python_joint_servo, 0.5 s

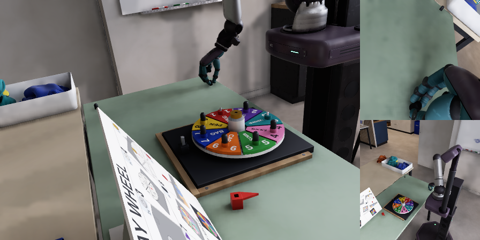R joints 53 49 -18 127 113 46 -162, 277 -281 20, 0 0 -100, 98 -18 0, 8, tips 15 36 125, 24 58 126, 6 59 125, -10 40 65, -21 39 59. Torso joints 719. Base. Camera 758 813 448, -25 -86 -45, -93 34 -12
arm.servo_j([0.925, 0.849, -0.308, 2.214, 1.968, 0.802, -2.832])
arm.gripper.move(0.008)
arm.move_thumb(0.015, 0.036, 0.125)
arm.move_index(0.024, 0.058, 0.126)
arm.move_middle(0.006, 0.059, 0.125)
arm.move_ring(-0.010, 0.040, 0.065)
arm.move_little(-0.021, 0.039, 0.059)
torso.move(0.719)
base.move(0.000, 0.000, 0.000)

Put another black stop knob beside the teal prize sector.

arm.servo_j([0.918, 0.770, -0.320, 2.234, 1.898, 0.776, -2.761])
arm.gripper.move(0.000)
arm.move_thumb(0.016, 0.045, 0.122)
arm.move_index(0.023, 0.053, 0.124)
arm.move_middle(0.006, 0.055, 0.123)
arm.move_ring(-0.010, 0.040, 0.060)
arm.move_little(-0.021, 0.039, 0.054)
